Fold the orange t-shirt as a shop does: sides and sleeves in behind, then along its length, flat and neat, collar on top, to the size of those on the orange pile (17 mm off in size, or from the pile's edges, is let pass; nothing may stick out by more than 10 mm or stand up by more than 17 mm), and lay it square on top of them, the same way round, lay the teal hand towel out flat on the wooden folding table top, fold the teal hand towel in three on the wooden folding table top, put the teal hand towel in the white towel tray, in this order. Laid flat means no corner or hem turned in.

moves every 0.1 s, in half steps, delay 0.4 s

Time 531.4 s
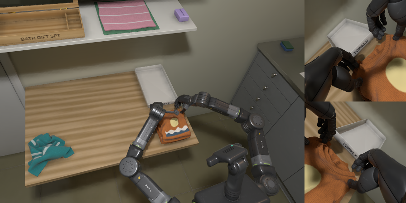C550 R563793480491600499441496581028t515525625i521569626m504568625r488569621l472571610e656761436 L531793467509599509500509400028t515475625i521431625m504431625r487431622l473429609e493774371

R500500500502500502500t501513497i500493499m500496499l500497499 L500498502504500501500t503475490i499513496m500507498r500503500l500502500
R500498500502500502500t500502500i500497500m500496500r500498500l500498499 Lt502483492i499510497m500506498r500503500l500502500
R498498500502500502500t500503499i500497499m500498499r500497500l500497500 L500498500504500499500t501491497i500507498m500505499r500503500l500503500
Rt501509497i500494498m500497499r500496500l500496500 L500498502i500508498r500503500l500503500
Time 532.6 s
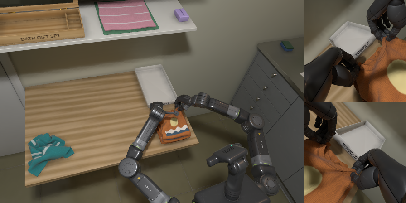C550 R562794481489599501442493581000t516544621i520558624m504559623r488558621l472560609e656761437 L531793468508599514500514401000t516450618i521442624m504444622r487443622l472441609e493775371

R500496498502500502500t502520490i499485494m501495498r500498500 Lt502487494i499513495r500502500
Rt502521490i499484494m501494498r500498500l501498500 L502498498502500500500i498513495l500502500
Lt502486493i498515494m501503498r500502500
Ll500502500
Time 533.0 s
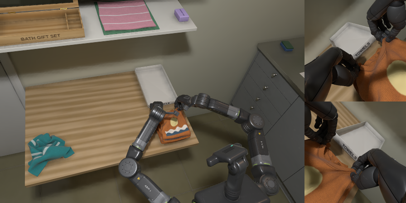C550 R562794481488599502442491581000t517544621i521558625m504557624r488556621l472558609e657762437 L531793469509598515500515401000t516449619i521442624m504445623r487444622l472442609e493775371

Rt502523489i499483493r500499500l500499500
Rm500494497l500499500
Rr500499500 Lm500504499
Rm500493497l500499500
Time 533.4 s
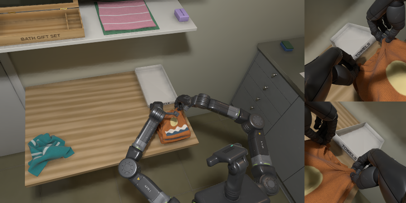C550 R561794481487599503442490581000t517543622i521557625m505556624r488553621l473555609e657762437 L531793469509598516500516401000t516448619i520442625m504447623r487446622l472444609e492776371

Rr500499500
Li500516494r500501500
Lt503486492
hold
Lt503485492l501501500
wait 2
Li498516493m500504498
hold
R502494498 L500494498
R502490498 L500490498r500501500
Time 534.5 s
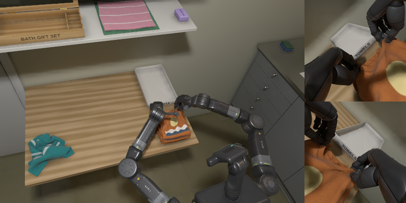C550 R561794481487599503442490581000t517544622i523557625m504556624r488552621l473554609e657762437 L531793469509598516500516401000t516448619i522443625m504448623r487448622l473446609e492776371

R500486498 L500486498
R499484496 L500484498
R499484496 L498484498t499512505i498501500m500498502r500503500l500502500
Lt499509505i498504500m500501502r500504500l500505500
Lm500502502r500502500l500504500
R502498498 L502496500i500506500r500498500l500499500
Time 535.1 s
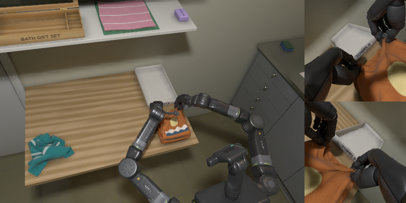C550 R561792481487599503442490581000t517544622i523557625m504556624r488552621l473554609e657761436 L531791469509598516500516401000t516448619i523443625m504448623r487449622l473446609e492775371

Lt500499500i500503499m500501500
Lt500497499i500503499m500501499
Li500503499m500501499
L502496498l500499500
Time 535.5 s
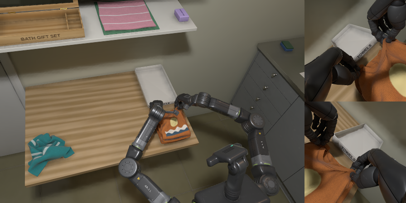C550 R561791481487599503442490581000t517544622i523557625m504556624r488552621l473554609e657760436 L531790469509598516500516401000t515456624i521445626m504449626r487452622l473450609e493774371

L503494497498500500500t500501500i500502499m500499500r500498500l500498500
L503492495496500501500t500504500i500499499m500496500r500496500l500496500
L503492495496500501500t500510501i500492501m500491500r500490500l500491500
L503494493494500501500t500505501i500498500m500496500r500496500l500496500
L505494493494500499500t500508501i500494500m500493501r500493500l500493500
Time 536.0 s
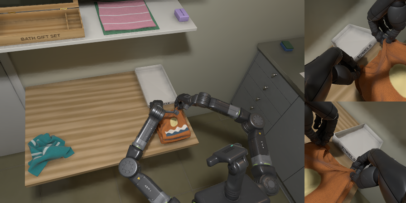C550 R561791481487599503442490581000t517544622i523557625m504556624r488552621l473554609e657760436 L531790469509598516500516401000t515456624i521446626m504449625r487449622l472447609e493774371

L504496491494500499500t500503500i500499499m500497500r500498500l500497500
L504500491t500508500i500492500m500492500r500492500l500493500
L502504489t500502500i500498500m500499500r500499500l500498500
L500506490t500506500i500494500m500494500r500494500l500494500
